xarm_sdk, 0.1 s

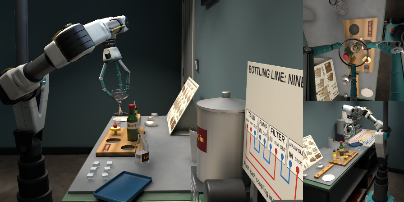R 448 -26 275, 17 -3 -98, -83 54 -16, 76, tips 0 -44 199, 39 22 199, -38 22 199. Base. Camera 615 -1276 481, -2 98 -19, 100 2 -2
arm.set_servo_cartesian([448.0, -26.0, 274.6, -170.6, 3.9, -122.2])
arm.set_gripper_position(369)
arm.move_thumb(0.0, -44.1, 198.9)
arm.move_index(38.8, 22.2, 199.1)
arm.move_middle(-38.3, 22.5, 199.2)
base.move(0.0, 0.0, 0.0)

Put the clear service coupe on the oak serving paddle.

arm.set_servo_cartesian([411.3, 7.5, 260.0, -171.4, 4.0, -122.8])
arm.set_gripper_position(296)
arm.move_thumb(0.0, -26.3, 195.9)
arm.move_index(14.9, 7.5, 194.2)
arm.move_middle(-16.1, 7.7, 194.3)
base.move(0.0, -0.2, 0.0)
